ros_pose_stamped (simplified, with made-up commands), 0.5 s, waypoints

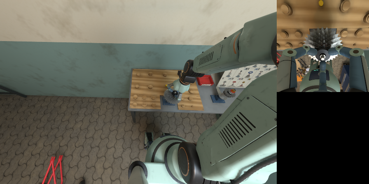R 335 -29 933, 0 1 -100, -51 -86 -1, 33, tips 0 -25 132, 22 11 132, -22 12 132. Base. Camera 37 212 1507, 46 2 -89, 4 -100 0
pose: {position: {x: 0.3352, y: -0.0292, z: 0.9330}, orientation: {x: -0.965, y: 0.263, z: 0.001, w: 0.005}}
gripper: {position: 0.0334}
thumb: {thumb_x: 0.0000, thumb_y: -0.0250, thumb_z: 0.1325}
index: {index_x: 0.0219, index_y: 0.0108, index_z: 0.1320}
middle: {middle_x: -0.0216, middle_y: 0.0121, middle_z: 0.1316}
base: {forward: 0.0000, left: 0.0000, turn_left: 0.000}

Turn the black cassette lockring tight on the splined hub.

pose: {position: {x: 0.3344, y: -0.0293, z: 0.9330}, orientation: {x: -0.959, y: 0.285, z: 0.001, w: 0.005}}
gripper: {position: 0.0392}
thumb: {thumb_x: 0.0000, thumb_y: -0.0292, thumb_z: 0.1327}
index: {index_x: 0.0251, index_y: 0.0124, index_z: 0.1321}
middle: {middle_x: -0.0245, middle_y: 0.0141, middle_z: 0.1317}
base: {forward: 0.0000, left: 0.0001, turn_left: 0.000}
